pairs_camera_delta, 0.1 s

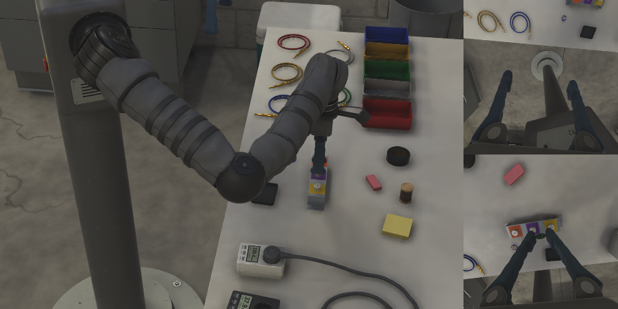R 206 21 1784, 1 77 64, -15 63 -76, 23. L -32 -335 1813, 1 77 64, -23 63 -75, 124. Camera 1250, -1 -77 -64

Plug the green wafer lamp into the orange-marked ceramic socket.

R: position x=+8 y=-34 z=+39 rotation rx=+0.1 ry=-0.1 rz=+0.1 grip=-23 | L: position x=+0 y=+0 z=+0 rotation rx=-0.1 ry=+0.0 rz=+0.0
